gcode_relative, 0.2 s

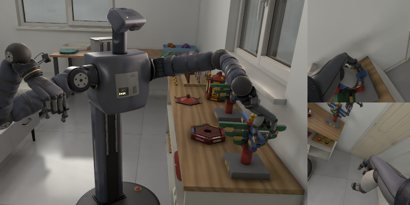R 341 -402 332, 1 0 -100, 82 57 0, 29, tips 15 16 125, 15 77 126, 7 43 74, -10 40 66, -22 39 59. L 686 258 223, 0 0 -100, -59 -81 0, 18, tips 15 -24 125, 23 -57 126, 7 -57 126, -10 -40 66, -21 -39 59. Base. Camera 1184 -625 694, -76 55 -35, 58 81 3

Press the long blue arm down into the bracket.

T2 G91 G1 X0.8 Y2.1 Z0.2 A0.0 B0.0 C1.1 S1.1
T2 M100 (index) 0.1 3.5 0.1
T2 M100 (middle) 0.0 3.7 0.1
